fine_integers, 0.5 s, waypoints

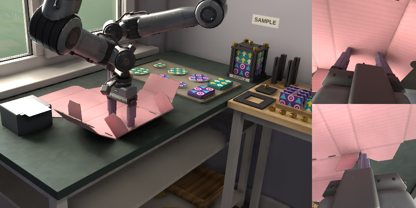R 385 -110 799, 0 0 -100, 100 2 0, 0. L 210 20 765, 0 0 -100, -100 -1 0, 75. Base. Camera -605 844 1330, 58 -71 -40, -76 -64 4
38489,-11016,79940,-21947,-22478,2,0,20990,1969,76479,22271,-22156,10,7510,0,0,0

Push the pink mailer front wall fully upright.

37281,-11087,79695,-21952,-22480,-29,285,20828,2127,75591,22198,-22217,-2,7522,-11,-3,0
